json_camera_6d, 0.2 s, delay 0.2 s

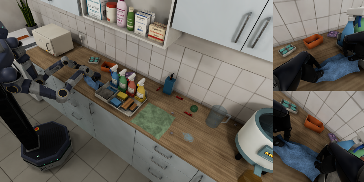R -389 -98 1663, -6 71 71, 62 -53 58, 0, tips 15 38 123, 16 56 124, 7 45 62, -10 42 56, -22 42 51. L -502 -158 1713, 32 85 43, -61 53 -59, 0, tips 19 -37 124, 17 -57 126, 7 -45 63, -10 -43 56, -22 -42 51. Base. Camera 1197, 7 -71 -70
{"right": {"position": [-0.389, -0.098, 1.663], "rotation": [-0.779, -0.473, 0.411, 0.624, -0.528, 0.576], "gripper": 0.000, "thumb": [0.015, 0.038, 0.123], "index": [0.016, 0.056, 0.124], "middle": [0.007, 0.045, 0.062], "ring": [-0.010, 0.042, 0.056], "little": [-0.022, 0.042, 0.051]}, "left": {"position": [-0.502, -0.158, 1.713], "rotation": [0.724, 0.076, -0.685, -0.612, 0.529, -0.588], "gripper": 0.000, "thumb": [0.019, -0.037, 0.124], "index": [0.017, -0.057, 0.126], "middle": [0.007, -0.045, 0.063], "ring": [-0.010, -0.043, 0.056], "little": [-0.022, -0.042, 0.051]}, "base": [0.000, 0.000, 0.000]}

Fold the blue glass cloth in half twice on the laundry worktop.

{"right": {"position": [-0.432, -0.094, 1.596], "rotation": [-0.787, -0.467, 0.402, 0.614, -0.533, 0.583], "gripper": 0.000, "thumb": [0.016, 0.047, 0.120], "index": [0.017, 0.048, 0.121], "middle": [0.006, 0.045, 0.063], "ring": [-0.011, 0.043, 0.056], "little": [-0.021, 0.042, 0.051]}, "left": {"position": [-0.545, -0.153, 1.644], "rotation": [0.731, 0.070, -0.679, -0.602, 0.534, -0.594], "gripper": 0.000, "thumb": [0.017, -0.047, 0.121], "index": [0.019, -0.044, 0.121], "middle": [0.007, -0.045, 0.063], "ring": [-0.010, -0.043, 0.056], "little": [-0.021, -0.042, 0.051]}, "base": [0.000, 0.000, 0.000]}
